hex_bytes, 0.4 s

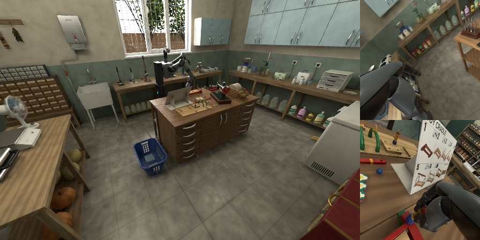R 125 786 2198, 1 100 0, -50 1 -87, 4, tips 16 37 123, 24 56 124, 6 59 124, -14 42 56. L 145 484 2975, 0 100 0, -87 0 -50, 96, tips 17 13 122, 29 -106 123, 6 -107 125, -18 -107 121. Base. Camera 895, -1 53 85, 100 2 0

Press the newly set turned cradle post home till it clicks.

7F780085B8087F9801FFF800800800800800800800800800800800800800800800800800800000800800800800800800800800800800800800800800800
